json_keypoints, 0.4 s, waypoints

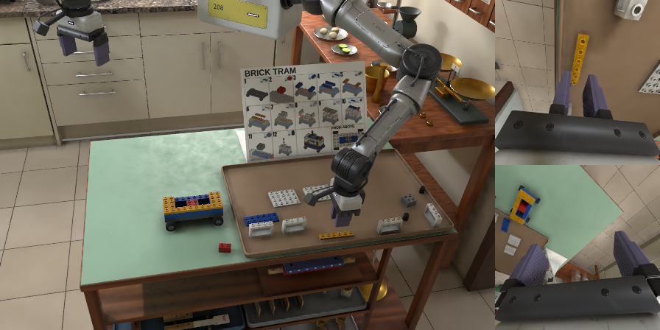R 593 -139 437, 0 0 -100, 0 -100 0, 94. L 436 515 74, 0 0 -100, -78 -62 0, 20. Base. Camera 1385 711 958, -71 -36 -61, -47 88 4
{"right": {"points": [593.0, -139.4, 557.2, 593.1, -82.4, 437.2, 593.1, -196.4, 437.3]}, "left": {"points": [436.0, 515.3, 194.1, 420.2, 503.0, 74.0, 451.9, 528.0, 74.1]}, "base": [0.0, 0.0, 0.000]}

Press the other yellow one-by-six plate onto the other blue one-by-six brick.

{"right": {"points": [593.0, -139.4, 557.1, 593.1, -82.5, 437.1, 593.1, -196.5, 437.2]}, "left": {"points": [436.8, 515.3, 144.9, 420.9, 502.9, 24.9, 452.6, 527.9, 25.0]}}
